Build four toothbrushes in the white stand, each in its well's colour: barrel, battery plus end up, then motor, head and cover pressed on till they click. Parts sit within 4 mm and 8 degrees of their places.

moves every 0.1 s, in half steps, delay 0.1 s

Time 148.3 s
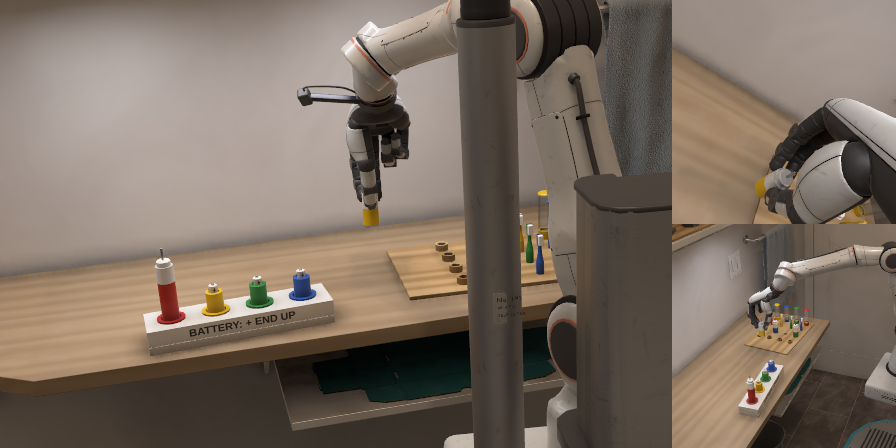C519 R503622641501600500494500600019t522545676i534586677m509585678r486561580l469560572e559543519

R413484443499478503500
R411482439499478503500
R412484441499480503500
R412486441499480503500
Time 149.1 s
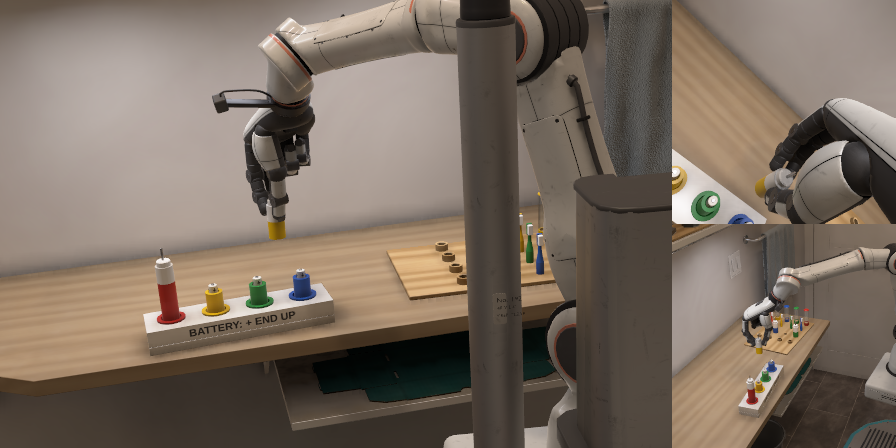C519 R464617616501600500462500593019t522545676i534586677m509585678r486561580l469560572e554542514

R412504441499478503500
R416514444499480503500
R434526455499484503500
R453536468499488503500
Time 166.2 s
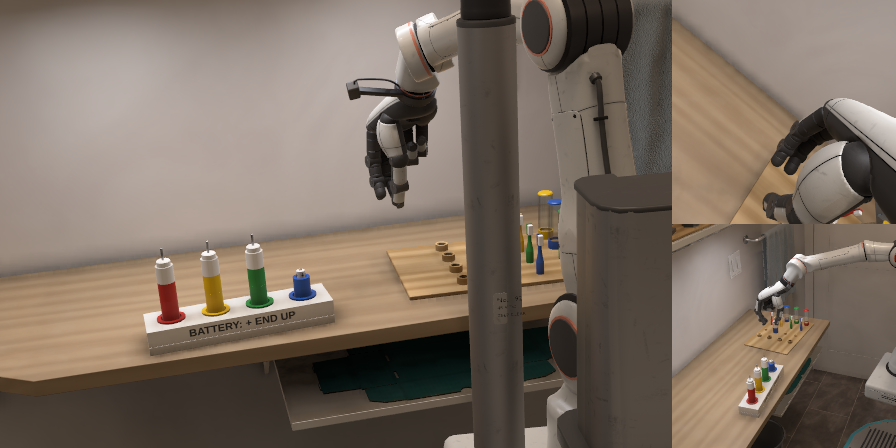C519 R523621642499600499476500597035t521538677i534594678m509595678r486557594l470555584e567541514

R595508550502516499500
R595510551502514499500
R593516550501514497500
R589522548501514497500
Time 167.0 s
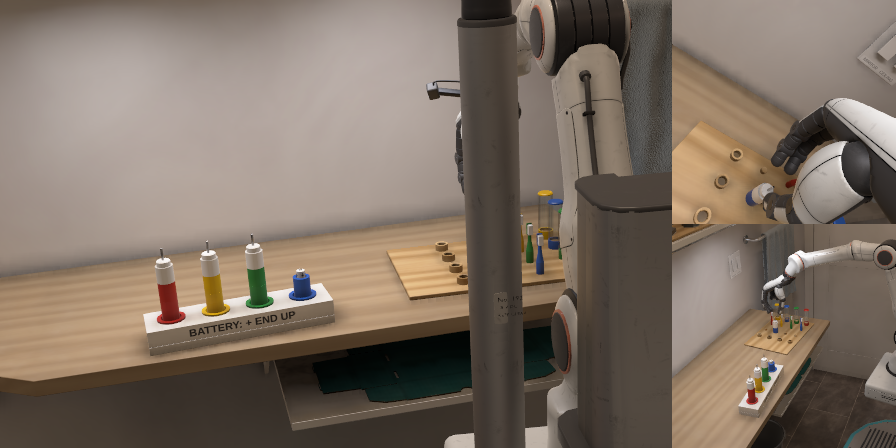C519 R558630661499600499495501600035t521538677i534594678m509595678r486557594l470555584e571545528

R501520497
hold
hold
hold
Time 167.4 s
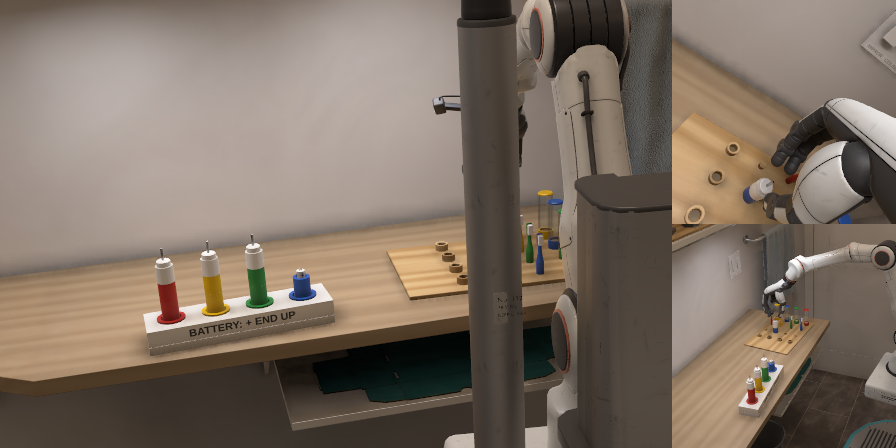C519 R560636662499600499496501600035t521538677i534594678m509595678r486557594l470555584e571545529

hold
R500508500
R500520500
R500532500
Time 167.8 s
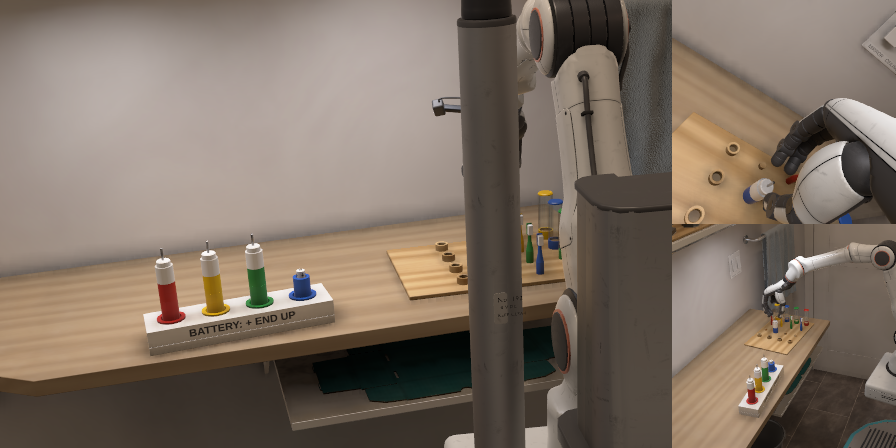C519 R559637662500600500496500600035t521538677i534594678m509595678r486557594l470555584e571545529

R501536497
R501536497
R501534497t500504500i500497500m500497500
R501530497t500506500i500495500m500495500
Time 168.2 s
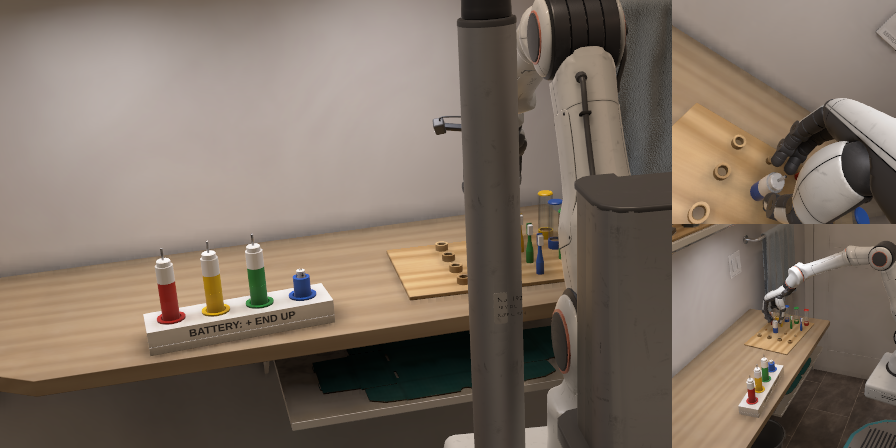C519 R559645662499600499496501600035t521538677i534594678m509595678r486557594l470555584e571546532

R501520497t500506500i500495500m500494500
R501508497t500506500i500495500m500494500
Rt500505500i500495500m500494500
Rt500500499i500495500m500498500
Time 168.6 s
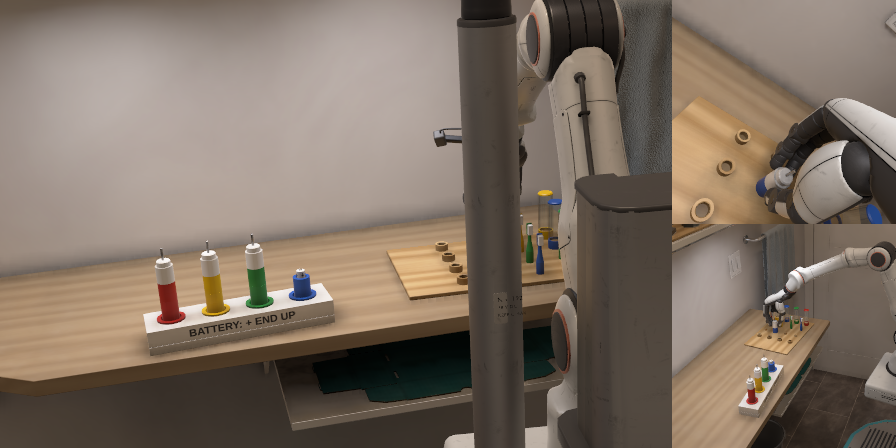C519 R559649662499600500496500600022t521545677i534588678m509588678r486557594l470555584e571547533

Rt500505498i499498499m499498498r500500499
Rt501510497i499498499m499497498r500501496l501501497
Rt501513497i499497498m500496498r500500496l501501496
Rt501509498i499497499m500497499r500500496
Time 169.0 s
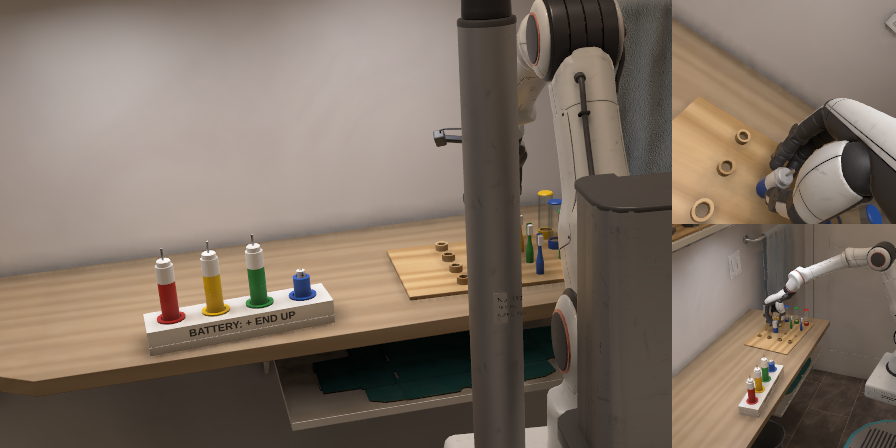C519 R559649662499600500496500600020t522546676i534588678m509587678r486557591l470556582e571547533

Ri499496499m500496499r500500496l501501496
R502496499r500500496
R502480499r500501496l500501497
R498462496r500501496l500501497
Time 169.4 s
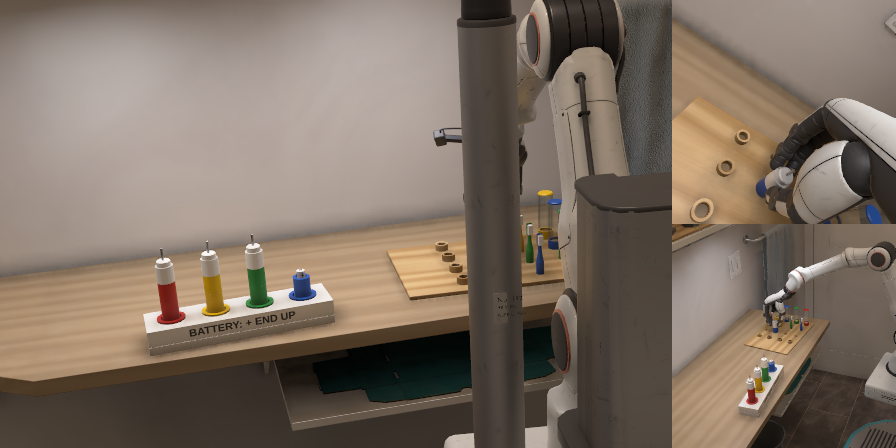C519 R559649662499600499496501600020t522546676i533588678m509587678r486557586l470557578e571547533

R489448490t500509498m500495498r500501496l500501497
R475444483500496500500i499495499r499501496l500501497
R452442471500492500500t500510497i499495498l500501497
R433448458500490500500t501511497i499494498m500494498r499502498
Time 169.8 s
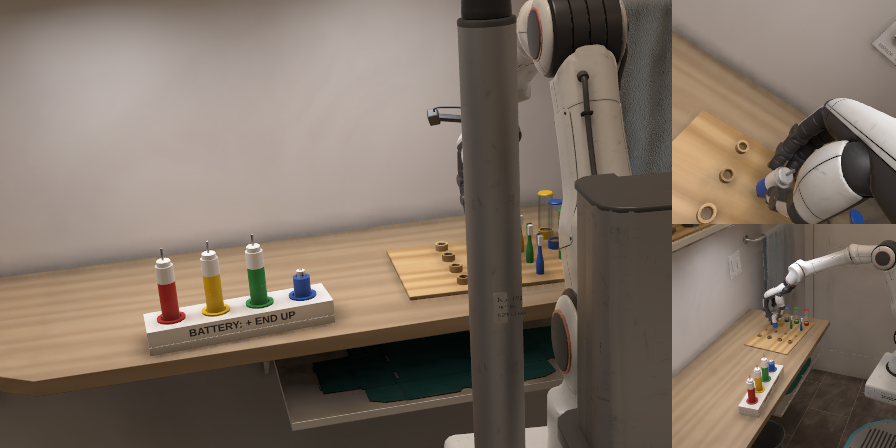C519 R555638660499600500494500600020t521546677i533588678m509587678r486558582l469559574e571545529

R421456450500488500500r500502498
R417462447500486500500
R417468447498486501500r500502499
R416470444498488501500
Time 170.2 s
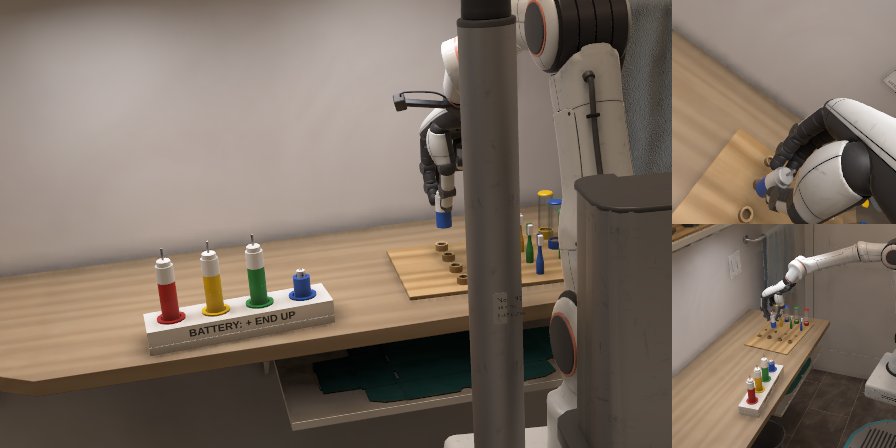C519 R538629649500600501485499599019t521547676i533587678m509587678r486560580l469559572e568542519

R414472444498488501500
R414474444498486501500
R415478446498486501500
R415478446498486501500
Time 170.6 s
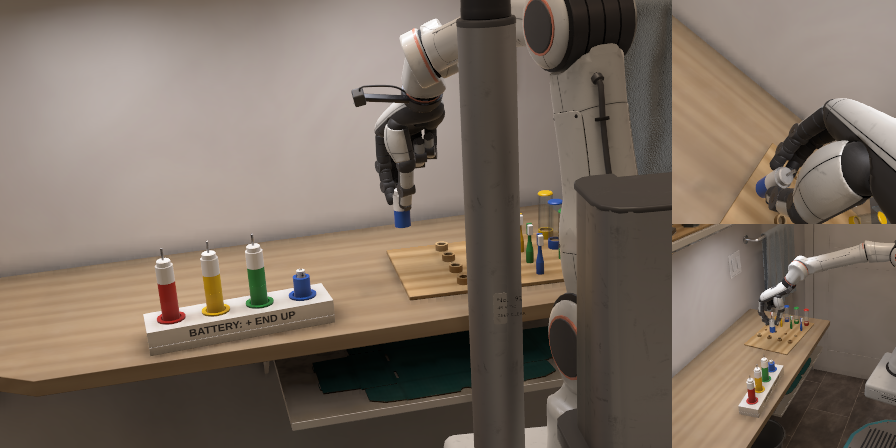C519 R519623637501600501475500597019t521547676i533587678m509587678r486561579l469559572e567540511

R414480444498486501500
R414480444499486503500
R414484444499486503500
R415490446498486501500
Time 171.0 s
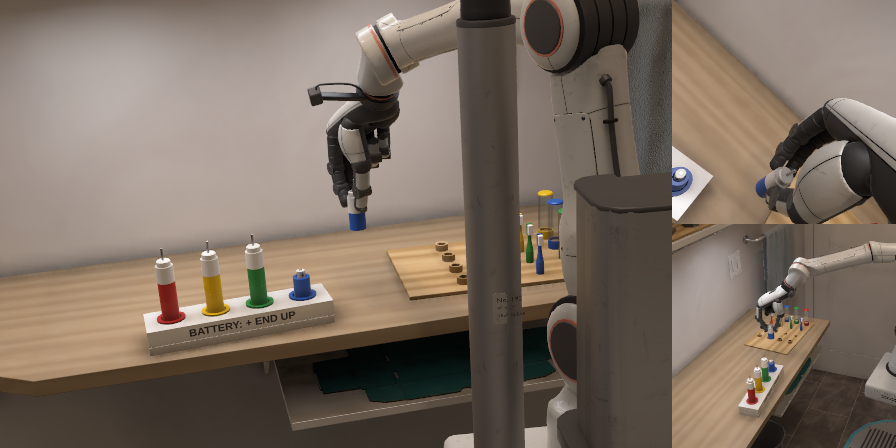C519 R499619625501600501465500594019t521547676i533587678m509587678r486561579l469559572e566539507

R415498446498486501500
R418508449499488503500
R436522459499490503500
R459534472499492503500
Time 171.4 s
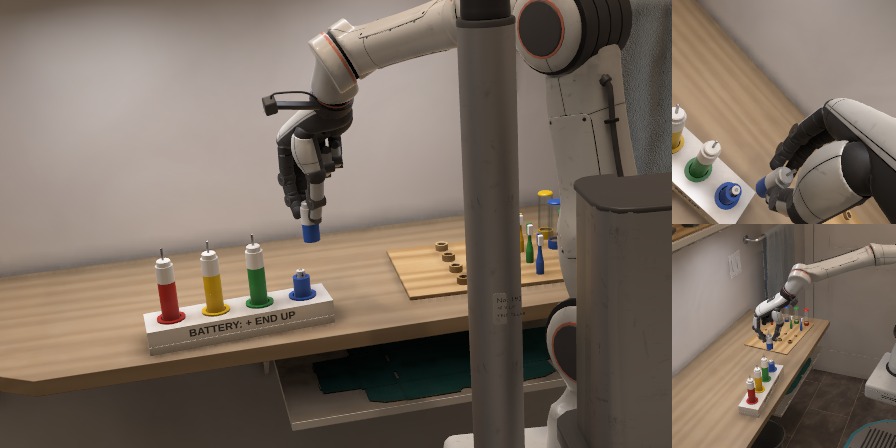C519 R480620613501600501456500590019t521547676i533587678m509587678r486561579l469559572e563540506

R480536485
R495532494
R501520497
hold
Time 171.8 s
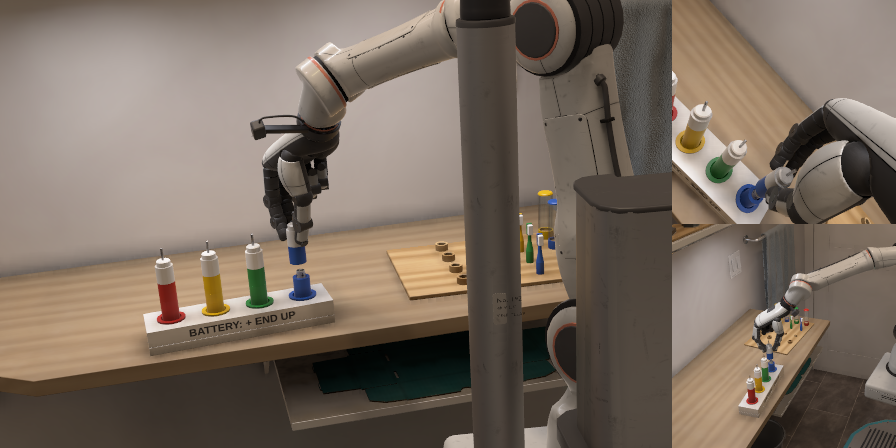C519 R476627611500600500454500589019t521547676i533587678m509587678r486561579l469559572e562540507

R504498498500500500500
R504498498
hold
R505502496
R508508494
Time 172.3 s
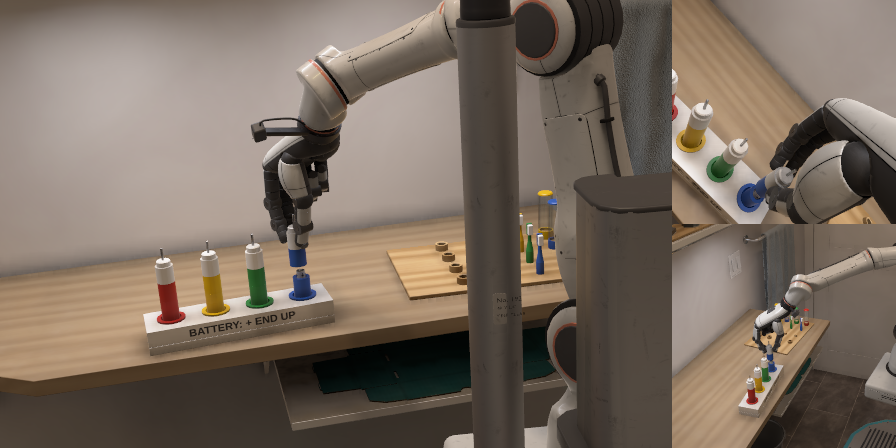C519 R477628611500600500454500589019t521547676i533587678m509587678r486561579l469559572e562540507

R506510495
R504512498
R502514499
R503516497
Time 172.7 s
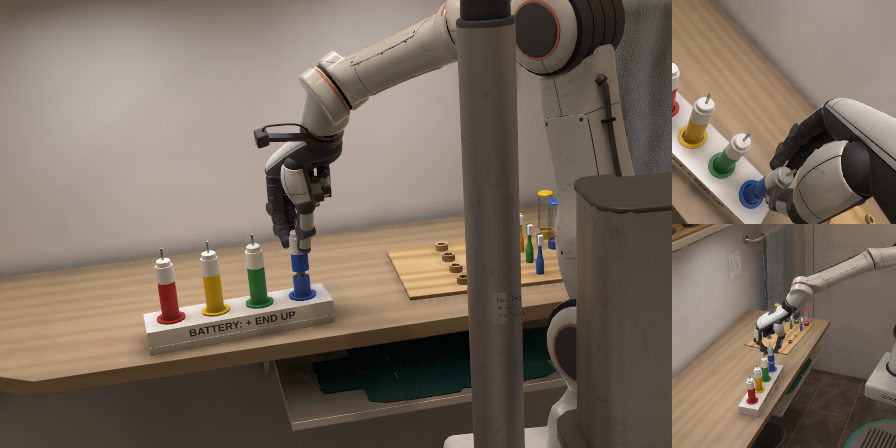C519 R477630611500600500454500589019t521547676i533587678m509587678r486561579l469559572e562540507

hold
hold
hold
R502506499t500514496i499493498m499492497
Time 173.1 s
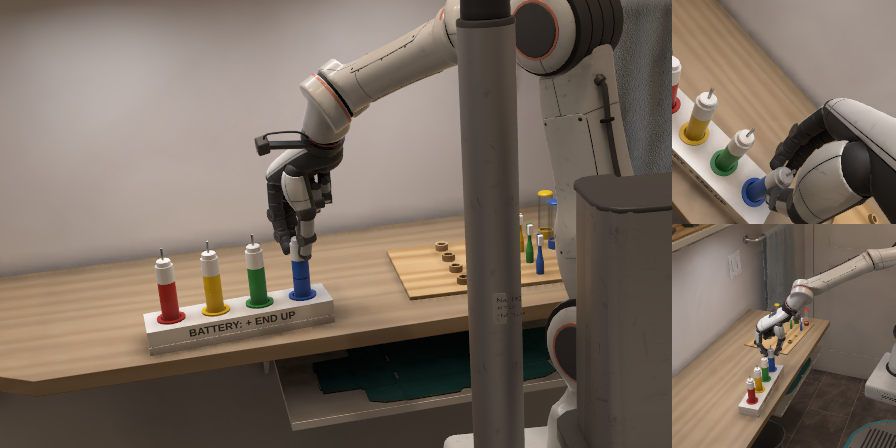C519 R477632610500600500454500589019t521547676i533587678m509587678r486561579l469559572e562540507

R504512498t501526491i498488496m499487494r500499501l501500501
R504516498t503535486i498483494m499483492
R505522496
R505528496m499483492r499501499
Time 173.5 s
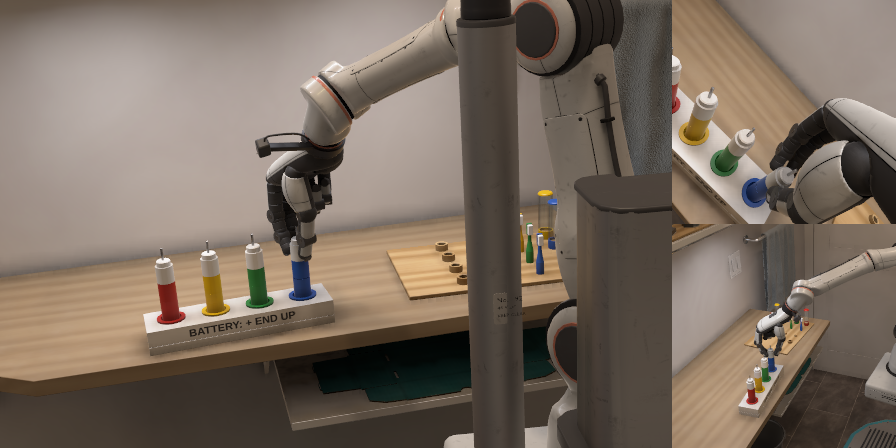C519 R477633611500600501454499589017t521548676i534586677m509586677r486560581l469559573e562540507

R505532496t504535486l500500499
R505536496m499483493
R506540495
R506540495
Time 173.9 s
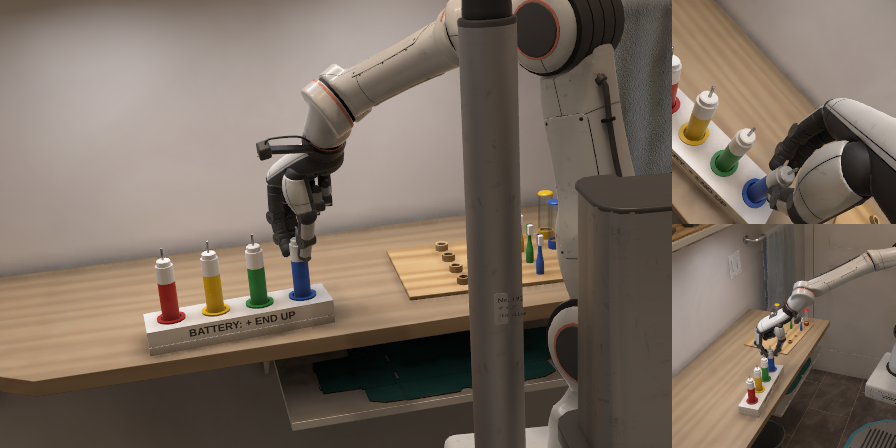C519 R477633611499600502454498589016t521549676i534586677m509587677r485561580l469559572e562540507

hold
hold
R505530496
R504520498t503526491i497488496m499487495
R504510498t501509498i499496499m500495499
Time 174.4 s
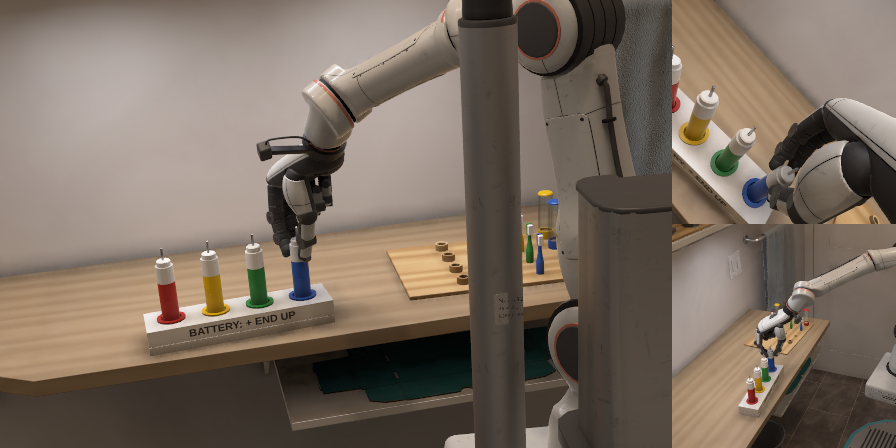C519 R477633610499600502454498589016t521549676i535586677m509587677r485561580l469559572e562540507

R504504498t500499500i500501500m500501500
R504502498
Rt500499500i500502500m500502500
R502502499t500499500i500502500m500502500
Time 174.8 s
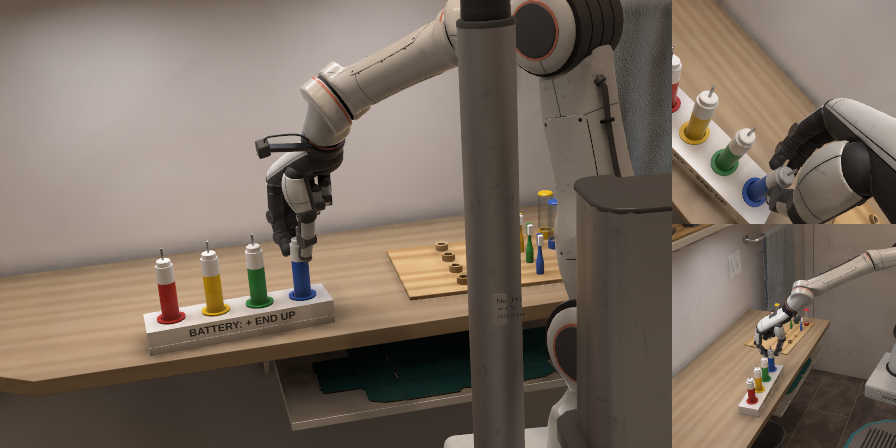C519 R477633610500600501454500589021t521546676i535588678m508588677r485561580l469559572e562540507

R502498499t500497500i500504500m500504500
R502484499
R502466499t500497500m500501500r500499502l500499502
R503450501t501497500r501496505l501498505
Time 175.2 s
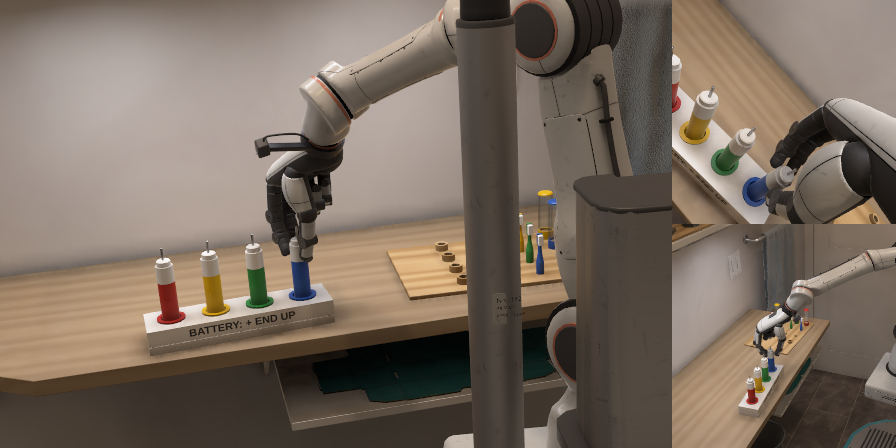C519 R477632610500600500454500589027t521544676i535592678m508592677r485561580l469559572e562540507

R502442499i499501500m501500500r501497509l501496506
R502450499l501498507
R502464499r500500504
R502482499t500499500r500500503l501500505
